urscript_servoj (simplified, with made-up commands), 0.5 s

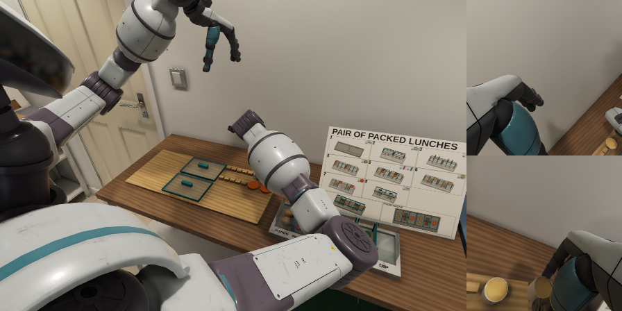R joints 81 16 -67 94 22 -97 67, 778 60 104, 2 -11 -99, 99 -14 4, 21, tips 21 29 153, 23 86 154, 9 54 80. L joints 101 44 -42 106 62 -108 43, 720 241 487, 0 0 -100, -100 0 0, 119, tips 22 14 152, 30 -130 154, 6 -130 154. Torso joints 499. Base. Camera 88 -388 716, 59 57 -57, 66 -75 -6
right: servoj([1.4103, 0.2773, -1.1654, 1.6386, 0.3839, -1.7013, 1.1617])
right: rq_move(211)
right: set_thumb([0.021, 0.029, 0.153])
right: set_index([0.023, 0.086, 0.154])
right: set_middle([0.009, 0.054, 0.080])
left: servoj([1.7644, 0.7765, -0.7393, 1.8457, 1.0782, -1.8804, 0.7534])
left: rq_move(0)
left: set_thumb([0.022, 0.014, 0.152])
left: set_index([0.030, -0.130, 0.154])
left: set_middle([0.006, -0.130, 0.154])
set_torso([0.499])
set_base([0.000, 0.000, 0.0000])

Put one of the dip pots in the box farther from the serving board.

right: servoj([1.3824, 0.5124, -1.0969, 1.8930, 0.4711, -1.7275, 1.1139])
right: rq_move(241)
right: set_thumb([0.023, 0.038, 0.151])
right: set_index([0.023, 0.078, 0.153])
right: set_middle([0.009, 0.056, 0.079])
left: servoj([1.7657, 0.7768, -0.7388, 1.8461, 1.0784, -1.8813, 0.7532])
set_base([0.000, 0.000, -0.0003])
